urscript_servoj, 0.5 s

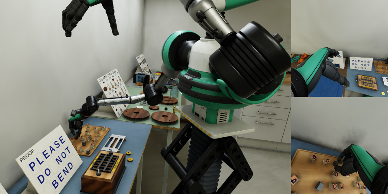R joints 9 30 -6 84 0 -67 59, 489 -439 35, 0 1 -100, 64 -77 -1, 9, tips 15 29 124, 15 63 125, 6 44 75, -10 40 66, -22 39 60. L joints 103 43 -56 105 83 -95 68, 453 83 595, 0 -35 -94, -100 0 0, 96, tips 15 12 123, 21 -106 124, 4 -106 125, -13 -107 122, -28 -104 102. Torso joints 347. Base. Camera 524 677 611, -34 -89 -31, -94 34 6
servoj([0.1642, 0.5272, -0.1019, 1.4591, 0.0059, -1.1723, 1.0216]) # right
rq_move(231) # right
set_thumb([0.015, 0.029, 0.124]) # right
set_index([0.015, 0.063, 0.125]) # right
set_middle([0.006, 0.044, 0.075]) # right
set_ring([-0.010, 0.040, 0.066]) # right
set_little([-0.022, 0.039, 0.060]) # right
servoj([1.7891, 0.7469, -0.9739, 1.8360, 1.4457, -1.6571, 1.1865]) # left
rq_move(0) # left
set_thumb([0.015, 0.012, 0.123]) # left
set_index([0.021, -0.106, 0.124]) # left
set_middle([0.004, -0.106, 0.125]) # left
set_ring([-0.013, -0.107, 0.122]) # left
set_little([-0.028, -0.104, 0.102]) # left
set_torso([0.347])
set_base([0.000, 0.000, 0.0000])

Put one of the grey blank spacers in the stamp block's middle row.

servoj([0.1695, 0.5348, -0.1257, 1.4368, 0.0074, -1.1529, 1.0440]) # right
rq_move(251) # right
set_thumb([0.015, 0.034, 0.124]) # right
set_index([0.015, 0.060, 0.125]) # right
set_ring([-0.010, 0.040, 0.067]) # right
set_little([-0.021, 0.038, 0.060]) # right
